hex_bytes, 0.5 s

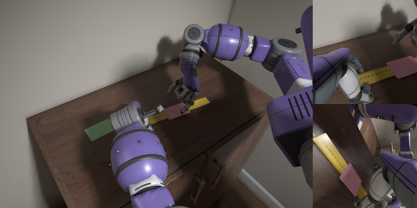R 99 565 578, -52 82 -24, 45 2 -89, 50, tips 14 3 123, 15 92 125, 6 44 74, -10 40 66. L 0 612 519, 42 88 21, 45 0 -89, 17, tips 17 -23 107, 17 -68 108, 6 -44 69, -10 -40 61. Camera 609, 4 71 70, 100 -5 0

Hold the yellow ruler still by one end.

7B26EB5BD8008008006F48167EE8067F28297FD80080080080080080083D801785800800800CB080681E8098027D47FC800800816800800800
